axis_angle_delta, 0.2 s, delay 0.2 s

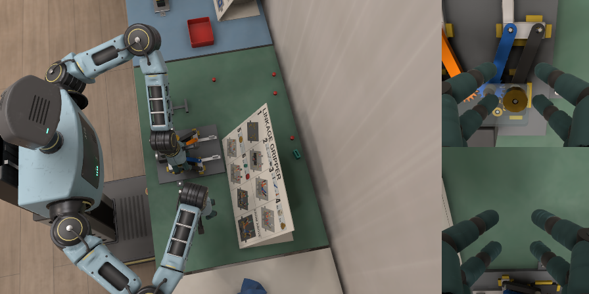R 403 -191 110, 0 -2 -100, -100 1 0, 30, tips 18 -23 131, 19 23 131, -19 23 131, -19 -23 131. L 373 18 66, 18 0 -98, 0 -100 0, 35, tips 19 26 131, 19 -25 131, -19 -25 131, -19 26 131. Base. Camera 444 -463 1371, 5 36 -93, 98 -18 -2

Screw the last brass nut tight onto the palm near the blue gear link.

right position: 0.0 0.0 0.0; gripper: 3.0; thumb: 0.0 0.0 0.0; index: 0.0 0.0 0.1; middle: 0.0 0.0 0.0; ring: 0.0 0.0 0.0
left position: -0.8 1.4 0.0; rotation: 0.01 -0.01 1.00 62.9; gripper: 3.5; thumb: 0.0 -0.1 0.0; index: 0.0 0.0 0.0; middle: 0.0 -0.1 0.0; ring: 0.0 0.1 0.0
base: 0.0 0.0 0.0
